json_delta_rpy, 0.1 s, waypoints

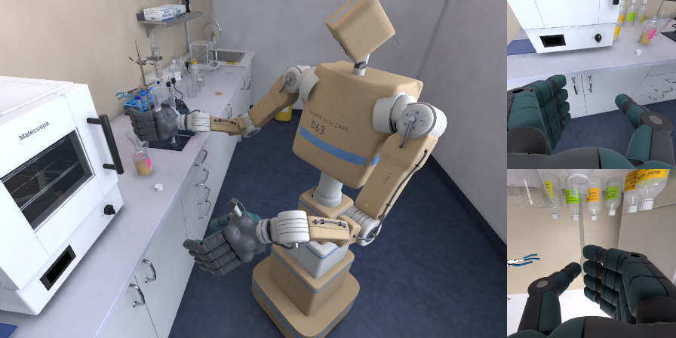R 618 -553 263, 78 -62 -3, 62 78 0, 4, tips 0 -34 183, 43 -4 171, 14 -4 171, -14 -4 171, -43 -4 171. L 620 17 119, 50 -71 -50, -82 -57 0, 92, tips 0 61 180, 43 -57 184, 14 -57 184, -14 -57 184, -43 -57 184. Camera 846 474 726, -52 -63 -58, -79 62 4

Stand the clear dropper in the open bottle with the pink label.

{"right": {"position": {"x": 0.1, "y": 0.1, "z": -2.0}, "grip": 0.00, "thumb": {"thumb_x": 0.0, "thumb_y": 2.4, "thumb_z": -0.6}, "index": {"index_x": 0.0, "index_y": -0.7, "index_z": -0.7}, "middle": {"middle_x": 0.0, "middle_y": -1.7, "middle_z": -0.7}, "ring": {"ring_x": 0.0, "ring_y": -1.7, "ring_z": -0.7}, "little": {"little_x": 0.0, "little_y": -0.7, "little_z": -0.7}}, "left": {"position": {"x": 0.1, "y": 0.0, "z": -0.1}, "rotation": {"roll": 0.0, "pitch": 0.0, "yaw": 0.1}, "thumb": {"thumb_x": 0.0, "thumb_y": 1.1, "thumb_z": 0.4}, "index": {"index_x": 0.0, "index_y": -0.6, "index_z": -0.1}, "middle": {"middle_x": 0.0, "middle_y": -0.6, "middle_z": -0.1}, "ring": {"ring_x": 0.0, "ring_y": -0.5, "ring_z": -0.1}, "little": {"little_x": 0.0, "little_y": -0.3, "little_z": 0.0}}}
